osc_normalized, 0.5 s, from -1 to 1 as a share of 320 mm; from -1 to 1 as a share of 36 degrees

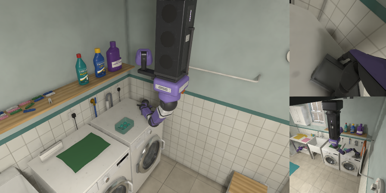R 463 -430 866, 2 -2 -100, 33 -94 3, 93, tips 2 -9 118, 21 98 121, 4 116 117, -12 94 120, -28 112 91. Base. Camera -431 900 2027, 49 -71 -51, -82 -57 0

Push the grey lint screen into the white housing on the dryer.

[-0.086, -0.048, 0.000, -0.010, 0.000, -0.688, -0.86, 0.000, 0.000, 0.000, 0.000, 0.000, 0.000, 0.000, 0.000, 0.000, 0.000, 0.000, 0.000, 0.000, 0.000, 0.000, 0.000, 0.000, 0.000]
